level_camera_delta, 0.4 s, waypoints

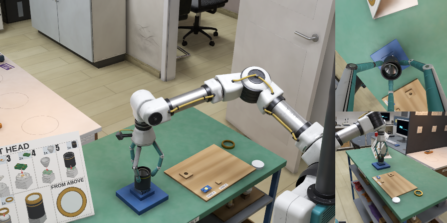R -43 1060 1348, 0 100 0, 35 0 94, 55, tips 0 -34 199, 30 17 199, -30 16 199. Base. Camera 1170, 2 51 86, 100 -4 0

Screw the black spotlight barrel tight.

R500500500500386500509t500495500i505502500m495504500
